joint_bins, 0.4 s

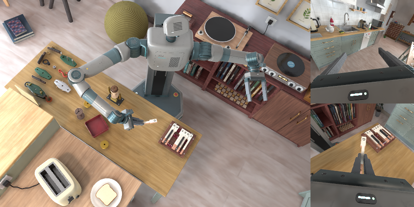R joints 96 57 -106 111 -52 55 -65, 516 -167 153, -15 66 -73, 98 21 -1, 11. L joints -19 70 72 141 70 -83 -123, 450 534 450, 94 12 -32, 24 -91 35, 128. Torso joints 739. Base. Camera 1186 -225 1945, -41 8 -91, 0 100 8

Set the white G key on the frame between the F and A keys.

120 67 139 76 146 163 85 0 128 128 128 128 128 128 128 255 128 128 128 128
